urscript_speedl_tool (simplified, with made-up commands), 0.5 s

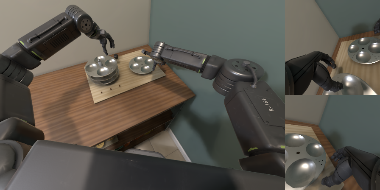R 90 450 522, -15 98 9, 53 0 85, 59, tips 13 4 105, 18 75 105, 3 76 105, -10 76 102, -23 77 91. L -185 340 529, 6 100 -3, -25 -1 -97, 58, tips 12 -4 104, 20 -75 105, 5 -75 105, -9 -35 53, -19 -34 48. Base. Camera 500, 0 83 55, 100 0 0

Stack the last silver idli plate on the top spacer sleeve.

right: speedl(in_tool([0.000, 0.000, 0.000, 0.00, 0.00, 0.00]), a=5)
right: rq_move(67)
right: set_thumb([0.000, 0.000, 0.000])
right: set_index([0.000, 0.000, 0.000])
right: set_middle([0.000, 0.000, 0.000])
right: set_ring([0.000, 0.000, 0.000])
right: set_little([0.000, 0.000, 0.000])
left: speedl(in_tool([0.069, -0.157, 0.143, -0.02, 0.14, 0.18]), a=5)
left: rq_move(68)
left: set_thumb([0.000, 0.000, 0.000])
left: set_index([0.000, 0.000, 0.000])
left: set_middle([0.000, 0.000, 0.000])
left: set_ring([0.000, 0.000, 0.002])
left: set_little([0.001, 0.000, 0.002])
set_base([0.000, 0.000, 0.000])
